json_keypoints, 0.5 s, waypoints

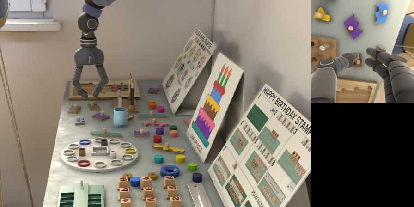R 455 5 80, 1 -1 -100, -100 1 -1, 16, tips 0 -20 177, 15 19 178, -15 18 178. Camera 292 -1867 648, 21 93 -31, 98 -21 2
{"arm": {"points": [453.9, 5.6, 199.5, 473.0, 4.5, 79.7, 436.6, 4.8, 79.4], "thumb": [0.0, -20.3, 176.9], "index": [15.2, 19.0, 177.9], "middle": [-15.2, 18.3, 178.0]}}

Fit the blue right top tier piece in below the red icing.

{"arm": {"points": [414.0, -80.0, 185.4, 430.8, -88.1, 65.4, 396.6, -73.5, 65.4], "thumb": [0.0, -20.6, 176.9], "index": [15.2, 19.9, 177.8], "middle": [-15.2, 18.6, 178.1]}}
